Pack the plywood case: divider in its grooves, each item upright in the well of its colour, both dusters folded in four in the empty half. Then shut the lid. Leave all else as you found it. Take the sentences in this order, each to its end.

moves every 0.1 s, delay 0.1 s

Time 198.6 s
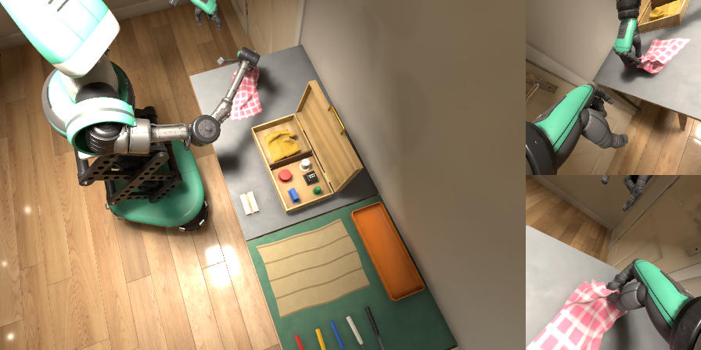C567 R484790486499600499489501599000t512539624i524546624m505551625r490543556l478542551e453743389 L447767529500600500404500526048t515496624i515411626m506457574r490460566l478461559e341719548

R504486493500497500500
R509472485500494500500
R512462479500493500500
R513458476500492500500
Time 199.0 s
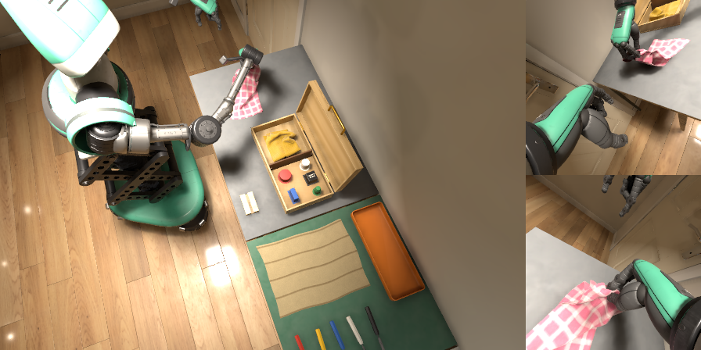C567 R487782482500600499484501599000t512539624i524546624m505551625r490543556l478542551e454741387 L447767529500600500404500526048t515496624i515411626m506457574r490460566l478461559e341719548

R515456472501491499500e510479486
R516459469501491499500
R519465464500493499500
R520472460500495499500
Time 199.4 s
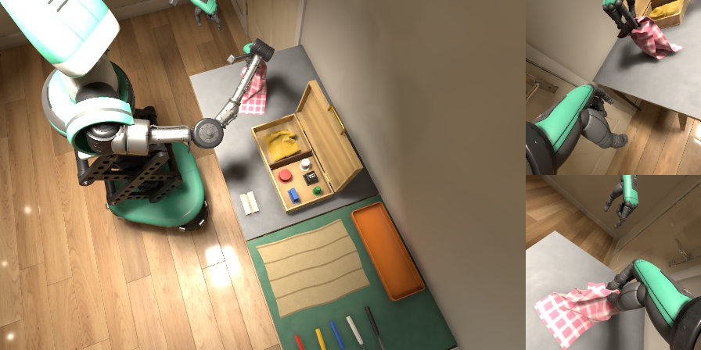C567 R494764469501600501471500596000t512539624i524546624m505551625r490543556l478542551e458733381 L447767529500600500404500526048t515496624i515411626m506457574r490460566l478461559e341719548

R521480456500497498500
R522488453501498498500
R522493452501499498500
R522495452501500497500e499496469
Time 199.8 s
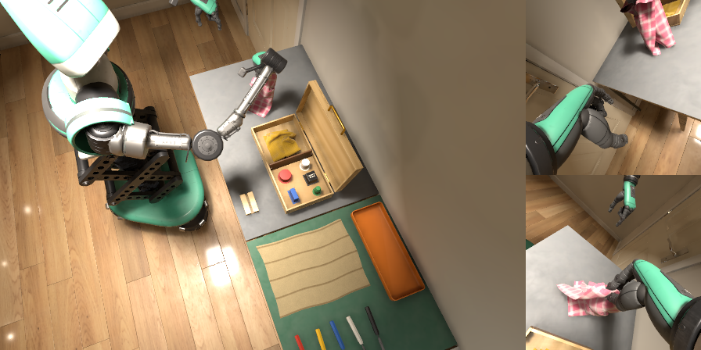C567 R503756450505600502467500595000t512539624i524546624m505552625r490543556l478542551e459730370 L447767529500600500404500526048t515496624i515411626m506457574r490460566l478461559e341719548

R522498452501500496500
R522503451501500496500
R520509452501500496500
R519514453501500495500
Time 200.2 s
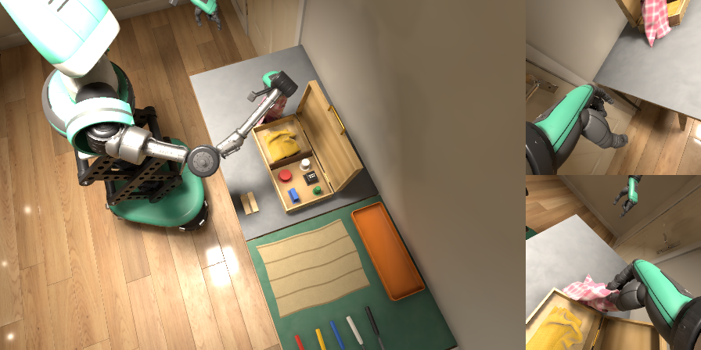C567 R513756428511599504467500595000t512539624i524546624m505552625r490543556l478542551e458730357 L447767529500600500404500526048t515496624i515411626m506457574r490460566l478461559e341719548

R518519455502500495500
R517521457502500495500
R515522460502500495500
R514521462502500495500e490503480
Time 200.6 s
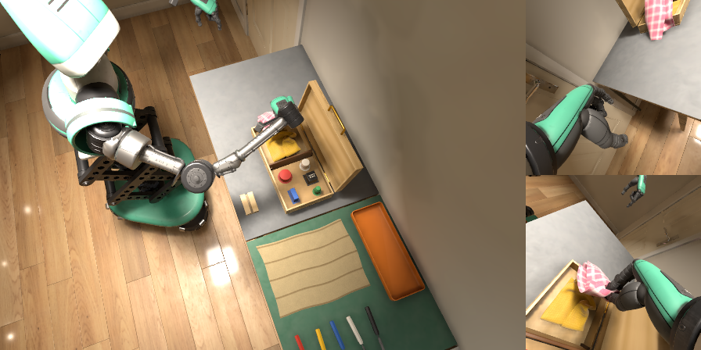C567 R521764409518598507467500595000t512539624i524546624m505552625r490543556l478542551e454733346 L447767529500600500404500526048t515496624i515411626m506457574r490460566l478461559e341719548

R513520464501500495500
R513518466501500496500
R513518468501500496500 L500500500
R512517469501500496500
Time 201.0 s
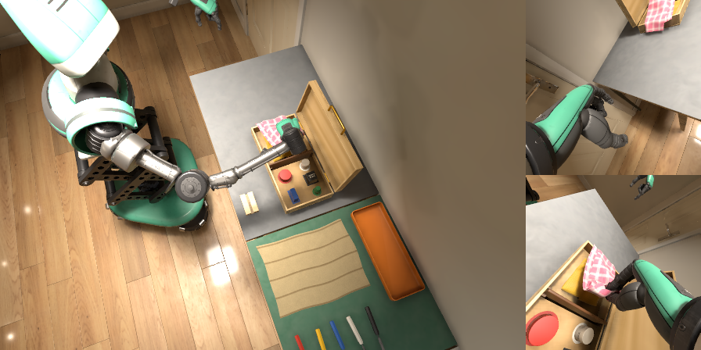C567 R526773393525596509467500594000t512539624i524546624m505552625r490543556l478542551e450735339 L447767529500600500404500526048t515496624i515411626m506457574r490460566l478461559e341719548

R511516471501500497500
R509514476501500498500
R505508486
R501502496500500499500
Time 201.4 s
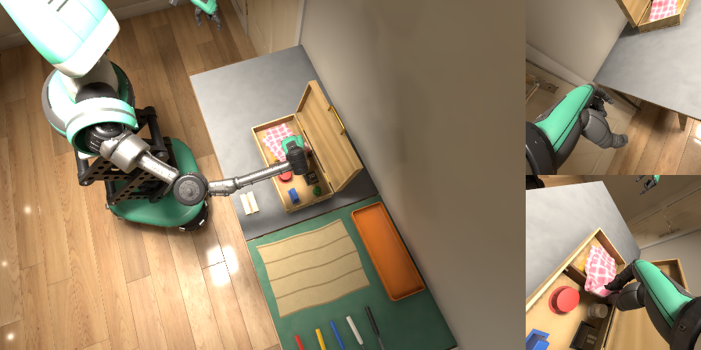C567 R531779381529595510467500595000t512539624i524546624m505552625r490543556l478542551e449736337 L447767529500600500404500526048t515496624i515411626m506457574r490460566l478461559e341719548

hold
hold
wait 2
Li500499500
Lt500504500i502495500m500499511
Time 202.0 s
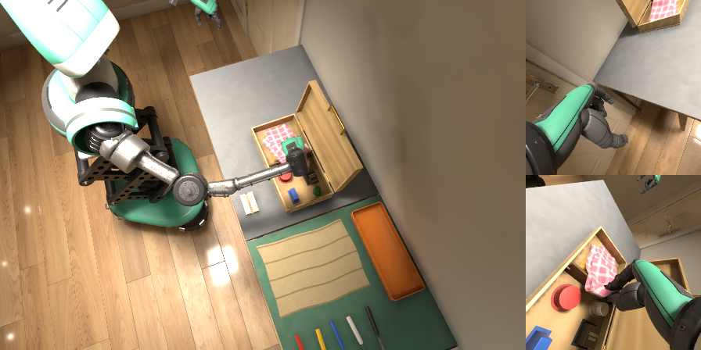C567 R531780381530595510467500594000t512539624i524546624m505552625r490543556l478542551e449736336 L447767529500600500404500526048t515496624i515411626m506457574r490460566l478461559e341719548

Lt500510500i505490500m499487533
Lt500514500i506489500m499456547
Lt500512499i506490499m501443537
Li504494499m501453516
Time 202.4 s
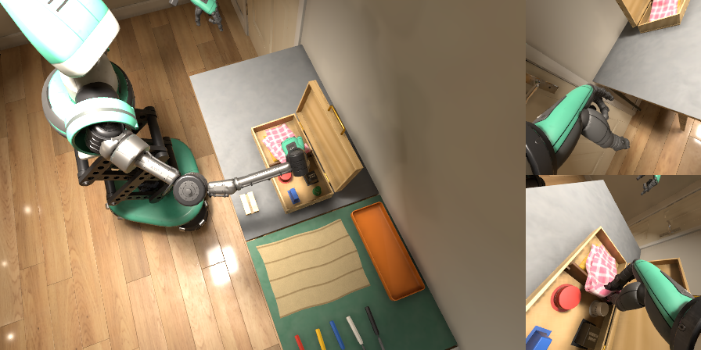C567 R531780381530595510467500594000t512539624i524546624m505552625r490543556l478542551e449736336 L447767529500600500404500526070t515506624i520400626m505442610r490460566l478461559e341719548

Lm501476501
hold
hold
Lm500499500
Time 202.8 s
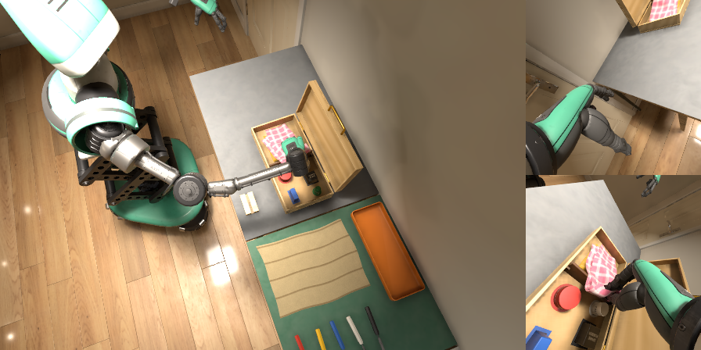C567 R531780381530595510467500594000t512539624i524546624m505552625r490543556l478542551e449736336 L447767529500600500404500526096t515512623i524395624m506395625r490460566l478461559e341719548

R499496502500500501500 L501499498499499500500t500492501i500507501m500504500
R496485511499500502500 L505499494495497500500t500486501i500512501m500510500
R492474520498500503500 L509499490491495500500t500485501i500514500m500512500
R489466527498500505500 L510499489490494500500t500487500i500511500m500512500
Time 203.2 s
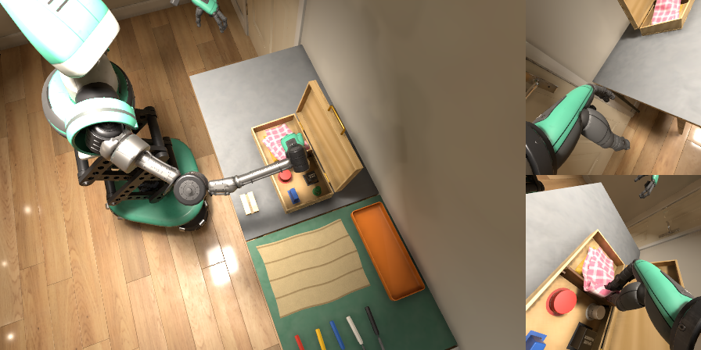C567 R530775384528596509467500594000t512539624i524546624m505552625r490543556l478542551e449736337 L449767527500600495403501523084t515502624i523405626m506401625r490460566l478461559e342719548

R488462530498500506500e509486509 L510499489490494499500t500487500i500512500m500512500
R488460530498500506500 L510499489490494499500t500486500i500513500m500512500
R488460530498502506500 L510499488490494500500t500487500i500512500m500512500
R487462532499505505500 L510499488490493500500t500490500i500511500m500512500
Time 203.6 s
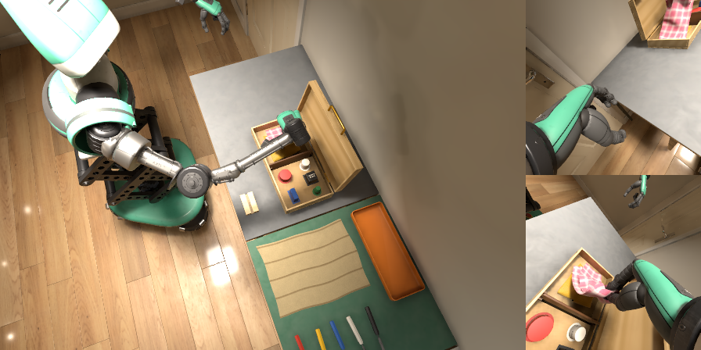C567 R525759397519598506468500595000t512539624i524546624m505552625r490543556l478542551e453730341 L453766522501598480401504514052t515485624i523421625m506417625r490460566l478461559e345721548

R485465532499509504500 L510500488490493499500t500498500i500505500m500511500
R484467532500514504500 L509499488490494499500t500498500i500504500m500505500
R485471531500517504500 L509499488490494499500t500501500i500501500m501500500
R486476527501519503500 L510499488490494500500t500493499i500505499m500502499r500500499l501500499
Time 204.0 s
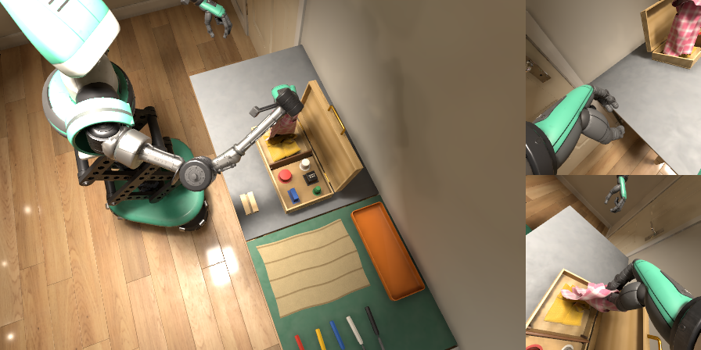C567 R518744411513599503484499599000t512539624i524546624m505552625r490543556l478542551e455726345 L458766516505594465400506503036t515479624i523429625m506428625r490460566l478461559e348723548

R487480525501519502500 L510500488490494500500t500498500i500501500m500502500r499500500l501500500
R488483522501519502500 L510499488490494499500t500495499i500503499m500503499r500500499
R488485521501519502500e500493499 L509499489490494499500t500501500i500498500m500500501r500500501l500500501
R488486520501519502500 L509499489490494500500
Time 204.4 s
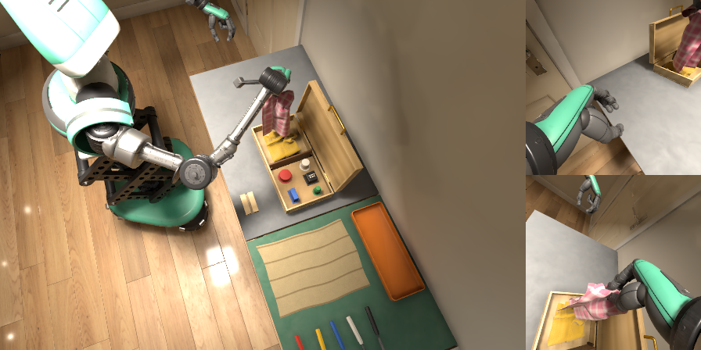C567 R513736422510599501512498599000t512539624i524546624m505551625r490543556l478542551e456724345 L463766510509587452400507493030t515475624i523432625m506430625r490460566l479461559e350725548

R488487520501519502500 L509500488490493500500i500498501m500500501
R489490519501519502500 L510501488490493499500
R490490518501519501500 L510499488490494499500
R490491518501519501500 L509499488490494500500
